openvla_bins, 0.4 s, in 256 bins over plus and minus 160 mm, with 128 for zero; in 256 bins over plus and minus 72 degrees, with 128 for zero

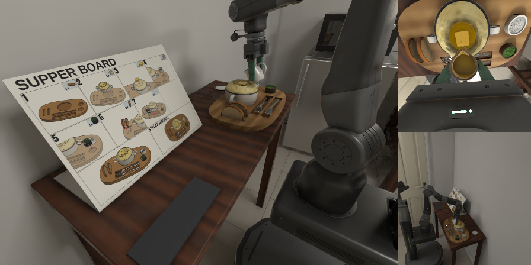R 221 -223 762, 14 88 46, 58 -45 68, 59. Base. Camera 365, -2 -84 -54

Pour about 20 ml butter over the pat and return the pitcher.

132 131 127 140 118 143 107 128 128 128
